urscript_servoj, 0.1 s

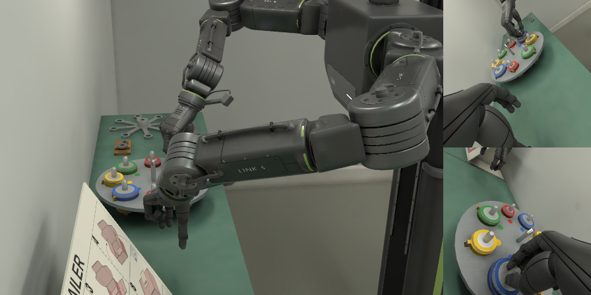R joints 92 42 -111 118 51 -45 54, 475 -59 870, 0 0 -100, 76 65 0, 4, tips 13 31 104, 20 46 105, 5 47 105, -9 36 47, -18 35 43. L joints 91 66 -107 93 122 -49 -59, 507 282 877, 0 0 -100, -34 94 0, 62, tips 13 -2 105, 20 -77 106, 5 -77 105, -9 -34 55, -18 -33 50. Torso joints 685. Base. Camera 539 1175 1419, -12 -91 -39, -99 13 1
servoj([1.5974, 0.7312, -1.9344, 2.0575, 0.8844, -0.7875, 0.9356]) # right
rq_move(243) # right
set_thumb([0.013, 0.031, 0.104]) # right
set_index([0.020, 0.046, 0.105]) # right
set_middle([0.005, 0.047, 0.105]) # right
set_ring([-0.009, 0.036, 0.047]) # right
set_little([-0.018, 0.035, 0.043]) # right
servoj([1.5885, 1.1456, -1.8760, 1.6241, 2.1243, -0.8609, -1.0244]) # left
rq_move(58) # left
set_thumb([0.013, -0.002, 0.105]) # left
set_index([0.020, -0.077, 0.106]) # left
set_middle([0.005, -0.077, 0.105]) # left
set_ring([-0.009, -0.034, 0.055]) # left
set_little([-0.018, -0.033, 0.050]) # left
set_torso([0.685])
set_base([0.000, 0.000, 0.0000])

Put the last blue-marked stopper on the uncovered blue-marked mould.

servoj([1.5740, 0.7271, -1.9375, 2.0448, 0.8588, -0.7786, 0.9416]) # right
rq_move(255) # right
set_thumb([0.012, 0.037, 0.102]) # right
set_index([0.019, 0.044, 0.104]) # right
set_middle([0.005, 0.042, 0.103]) # right
set_little([-0.018, 0.034, 0.044]) # right
servoj([1.5880, 1.1437, -1.8758, 1.6222, 2.1249, -0.8612, -1.0243]) # left
rq_move(57) # left
set_middle([0.005, -0.077, 0.106]) # left
set_little([-0.018, -0.033, 0.049]) # left
set_base([0.000, 0.000, 0.0003])
